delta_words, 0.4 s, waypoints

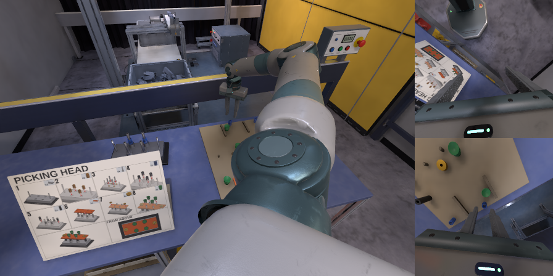R 130 633 824, 3 100 6, -89 0 46, 35. L -466 355 -16, 0 100 0, -46 0 -89, 128. Base. Head -62 45. Camera 722, 0 70 71, 100 0 0

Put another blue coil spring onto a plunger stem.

R left 1 down 59 tipaway 0 L right 0 tipaway 0 B500500500
